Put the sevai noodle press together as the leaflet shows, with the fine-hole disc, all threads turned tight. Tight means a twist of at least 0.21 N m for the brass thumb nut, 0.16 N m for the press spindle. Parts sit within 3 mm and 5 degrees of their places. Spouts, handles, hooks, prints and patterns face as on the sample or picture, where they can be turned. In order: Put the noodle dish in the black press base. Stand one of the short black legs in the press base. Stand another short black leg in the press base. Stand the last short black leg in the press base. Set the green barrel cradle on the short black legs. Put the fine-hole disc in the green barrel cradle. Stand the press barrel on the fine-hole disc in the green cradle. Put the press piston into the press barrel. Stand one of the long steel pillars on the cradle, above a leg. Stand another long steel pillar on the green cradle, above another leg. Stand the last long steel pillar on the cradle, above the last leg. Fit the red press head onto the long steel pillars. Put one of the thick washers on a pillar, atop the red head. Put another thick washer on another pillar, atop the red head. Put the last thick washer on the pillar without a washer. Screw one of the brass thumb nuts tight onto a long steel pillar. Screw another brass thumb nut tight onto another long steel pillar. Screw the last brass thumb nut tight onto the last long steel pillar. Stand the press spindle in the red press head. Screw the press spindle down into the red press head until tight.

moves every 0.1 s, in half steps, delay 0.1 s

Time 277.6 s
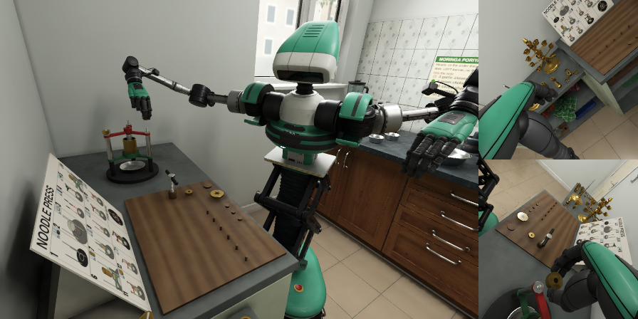C523 R400565500501600501556500417022t514529624i524566626m507566625r490543556l478542551e452547549 L612556375501600500590499543096t515512623i521394624m504394625r487393622l472396602e681532447

hold
hold
hold
R499514498
R498528496
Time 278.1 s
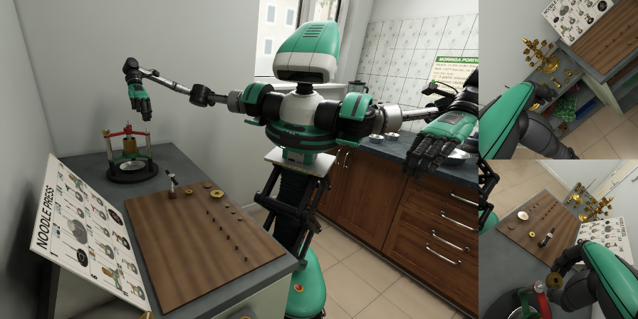C523 R400566499500600500556500417022t514529624i524566626m507566625r490543556l478542551e452547550 L612556375501600500590499543096t515512623i521394624m504394625r487393622l472396602e681532447

R501534497
R502528499
R501520502
R500512500
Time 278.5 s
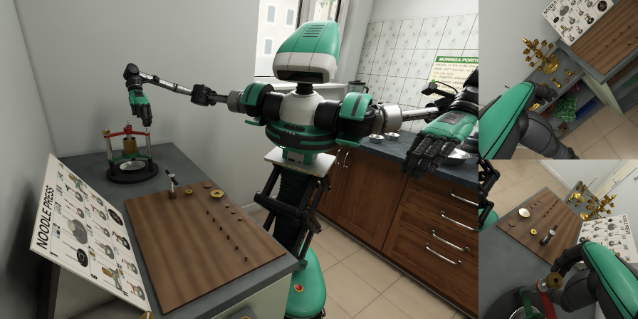C523 R400572499500600501556500417022t514529624i524566626m507566625r490543556l478542551e453547552 L612556375501600500590499543096t515512623i521394624m504394625r487393622l472396602e681532447

R500508500
R500506500
R500506500
R500508500
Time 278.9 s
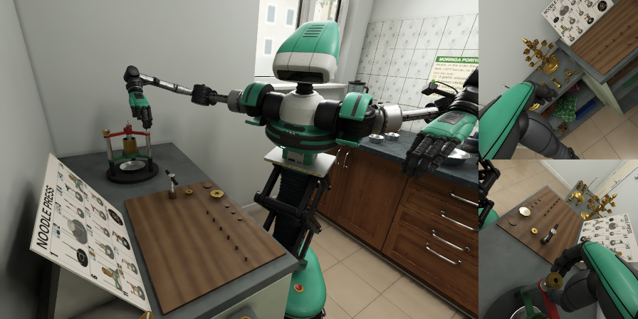C523 R400573499500600501556500417022t514529624i524566626m507566625r490543556l478542551e454547553 L612556375501600500590499543096t515512623i521394624m504394625r487393622l472396602e681532447

hold
hold
hold
R500510500t502516495i499492497m499491496
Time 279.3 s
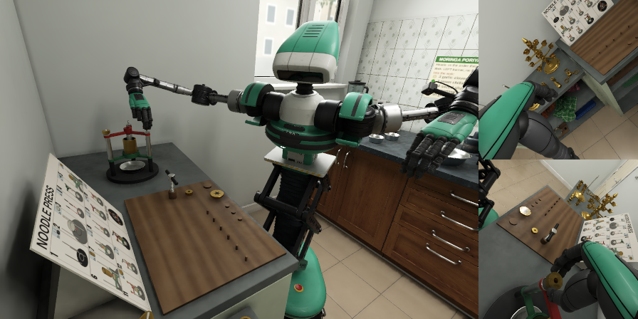C523 R400574499500600501556500417022t514528624i524566626m507566625r490543556l478542551e454547553 L612556375501600500590499543096t515512623i521394624m504394625r487393622l472396602e681532447

R501518502500506500500t503522493i499489497m499489496
R501514502500542500500t502517495i499492498m499491497
R502504499500582500500t502514496i499493498m500494498
R503504501500606500500t501511497i498495498m500496498e572438591
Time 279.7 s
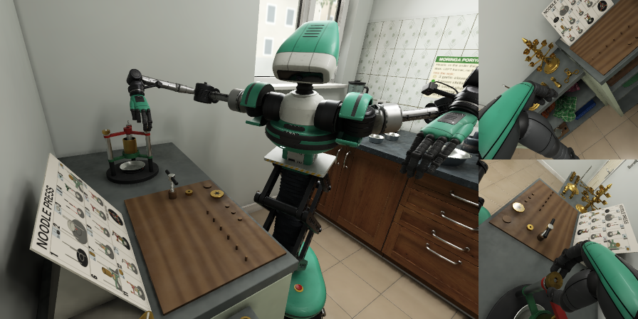C523 R400576500500600501532501405021t515529624i524565625m506564625r490543556l478542551e459542561 L612556375501600500590499543096t515512623i521394624m504394625r487393622l472396602e681532447

R503504501498610501500t501509498m500496499
R502504499498610501500t502508498i499496499m500496499
R502504499498610501500t503509498
R502502499498606501500t503510498
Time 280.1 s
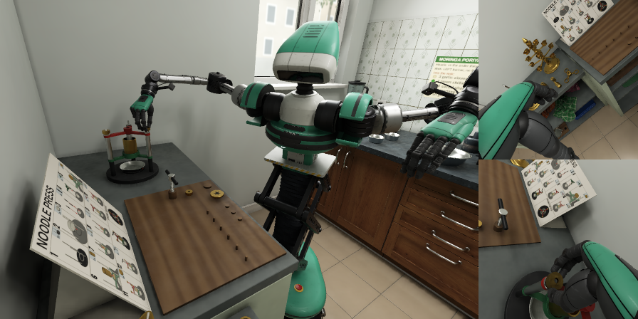C523 R400576500500600501459501409022t513528624i524566625m506565625r490543556l478542551e473529574 L612556375501600500590499543096t515512623i521394624m504394625r487393622l472396602e681532447

R502502499498600501500
R501504497499596498500i499495499
R501504497499596498500t503509498
R501504497500578500500t502505499i499497499m500497499
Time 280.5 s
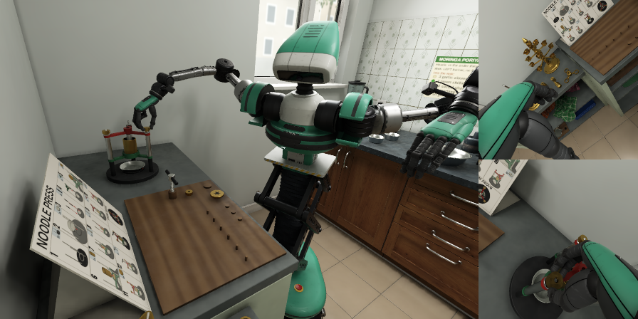C523 R400575500500600500411500454022t514529624i524566625m506565625r490543556l478542551e480513571 L612556375501600500590499543096t515512623i521394624m504394625r487393622l472396602e681532447

R501502497501542502500t500501500i500499500m500499500
R501502497500496500500t500499500i500501500m500501500
R500502500500450500500t500499500i500502500m500502500
R500502500499420498500t501498500i500503500m500502500
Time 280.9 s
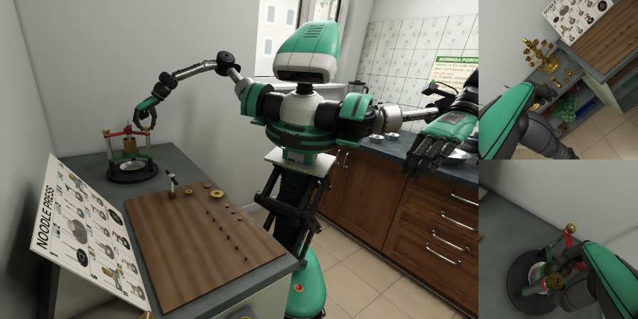C523 R400576500500600501409500458025t513527624i524567625m505567626r490543556l478542551e480511570 L612556375501600500590499543096t515512623i521394624m504394625r487393622l472396602e681532447

R498500501500408500500t500497500i500503500m500502500
R498500501500404500500i500501500m500502500
R498500501500398500500
R500500500500392500500t501499500r500499502l500499501
